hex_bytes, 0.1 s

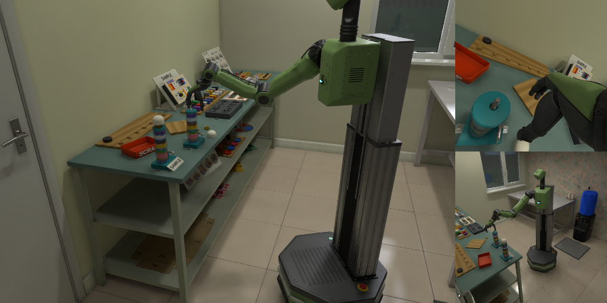R -176 555 1771, 0 100 0, -74 0 67, 75, tips 15 2 124, 24 92 126, 6 91 125, -10 40 66. Base. Camera 741, -1 42 91, 100 2 0

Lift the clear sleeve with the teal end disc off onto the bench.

8C17AE7687F780674F39D800800800800800800800800800800800800800800800
